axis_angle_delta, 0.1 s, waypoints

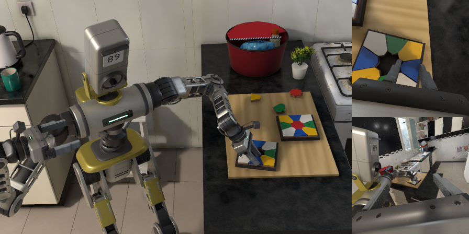R 333 -217 1315, -4 99 -9, 100 5 3, 110. L 322 476 865, 38 43 -82, 75 -66 0, 44. Base. Camera 1400 -375 2131, -72 34 -61, 47 88 -7

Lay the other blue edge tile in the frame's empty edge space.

right position: 0.0 0.0 0.0
left position: 0.0 0.0 -0.1; rotation: -0.05 0.38 -0.92 0.5; gripper: 5.4
base: 0.0 0.0 0.0
